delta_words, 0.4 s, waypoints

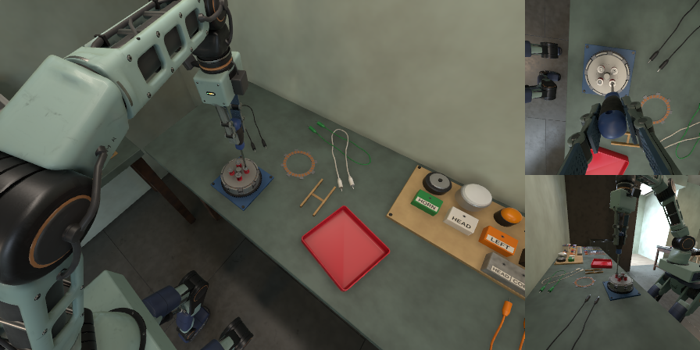R -105 437 410, 2 100 -1, 31 0 95, 31. Base. Camera 689, -7 84 53, 100 9 0

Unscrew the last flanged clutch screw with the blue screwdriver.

R right 2 up 5 ccw 28 close 30 B500500500
